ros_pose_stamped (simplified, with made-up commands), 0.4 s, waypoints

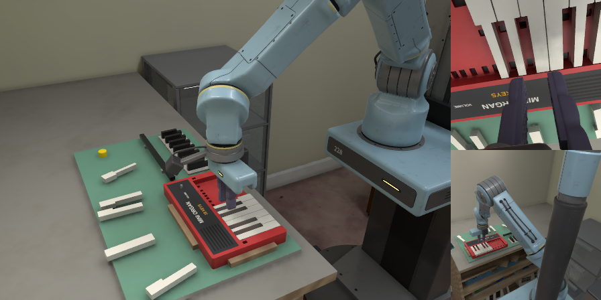R 589 89 74, 0 3 -100, -6 100 3, 18. Base. Camera 855 626 514, -39 -78 -49, -90 44 0
pose: {position: {x: 0.5885, y: 0.0891, z: 0.0735}, orientation: {x: -0.030, y: 0.999, z: 0.016, w: 0.002}}
gripper: {position: 0.0181}
base: {forward: 0.0000, left: 0.0000, turn_left: 0.000}

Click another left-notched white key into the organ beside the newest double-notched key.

pose: {position: {x: 0.7202, y: 0.1719, z: 0.0687}, orientation: {x: -0.117, y: 0.993, z: 0.001, w: 0.003}}
base: {forward: 0.0000, left: 0.0001, turn_left: 0.000}
